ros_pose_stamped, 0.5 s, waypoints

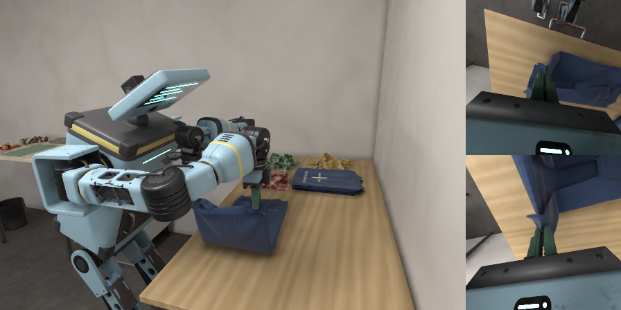R 514 -33 1044, 0 0 -100, 0 100 0, 5. L 301 -26 1041, 1 -1 -100, -1 100 -1, 2. Base. Camera 729 -815 1448, -33 90 -29, 94 33 -5
right_pose: {position: {x: 0.5135, y: -0.0330, z: 1.0436}, orientation: {x: 0.000, y: 1.000, z: 0.002, w: 0.000}}
right_gripper: {position: 0.0055}
left_pose: {position: {x: 0.3006, y: -0.0256, z: 1.0412}, orientation: {x: -0.004, y: 1.000, z: -0.004, w: 0.005}}
left_gripper: {position: 0.0024}
base: {forward: 0.0000, left: 0.0000, turn_left: 0.000}

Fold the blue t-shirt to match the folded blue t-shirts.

right_pose: {position: {x: 0.5139, y: -0.0281, z: 1.0462}, orientation: {x: 0.000, y: 1.000, z: 0.003, w: 0.002}}
right_gripper: {position: 0.0033}
left_pose: {position: {x: 0.3006, y: -0.0210, z: 1.0437}, orientation: {x: -0.004, y: 1.000, z: -0.002, w: 0.003}}
left_gripper: {position: 0.0000}
base: {forward: 0.0001, left: 0.0000, turn_left: 0.000}
